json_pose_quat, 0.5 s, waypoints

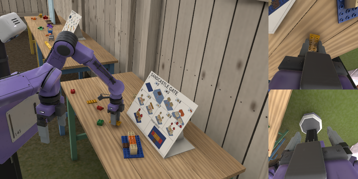R 341 -110 1011, 0 0 -100, 0 -100 0, 94. L 414 338 778, 0 1 -100, -15 -99 -1, 31. Base. Camera 779 -699 1551, -22 86 -46, 96 28 6
{"right": {"position": [0.341, -0.110, 1.011], "rotation": [0.000, 1.000, 0.000, 0.000], "gripper": 0.094}, "left": {"position": [0.414, 0.338, 0.778], "rotation": [0.005, -0.997, 0.074, 0.001], "gripper": 0.031}, "base": [0.000, 0.000, 0.000]}

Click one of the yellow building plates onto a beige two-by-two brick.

{"right": {"position": [0.341, -0.109, 1.011]}, "left": {"position": [0.509, 0.234, 0.810], "rotation": [0.001, -0.924, 0.381, 0.000], "gripper": 0.021}}
